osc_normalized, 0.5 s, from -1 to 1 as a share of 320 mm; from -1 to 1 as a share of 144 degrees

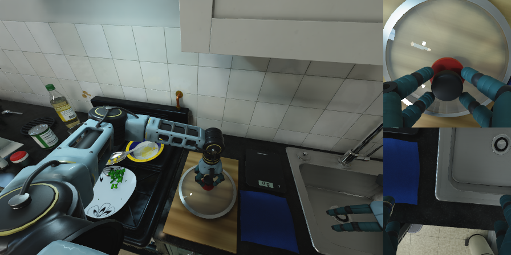R 499 -260 193, 16 8 -98, 43 -90 -1, 112, tips 18 -71 128, 19 71 128, -19 71 129, -19 -71 128. L 448 175 90, -1 0 -100, 57 -82 0, 33, tips 19 25 131, 19 -24 131, -19 -24 131, -19 24 131. Base. Head 33 41. Camera 125 46 667, 63 41 -66, 54 -84 0

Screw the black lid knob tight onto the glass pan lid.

[0.000, 0.000, 0.000, 0.000, 0.000, 0.000, -1.00, 0.000, 0.000, 0.000, 0.000, 0.000, 0.000, 0.000, 0.000, 0.000, 0.000, 0.000, 0.000, 0.001, 0.001, 0.001, 0.002, -0.001, 0.439, 0.41, 0.000, 0.000, 0.000, 0.000, 0.000, 0.000, 0.000, 0.000, 0.000, 0.000, 0.000, 0.000, 0.000, 0.000, 0.000, 0.000, 0.000]
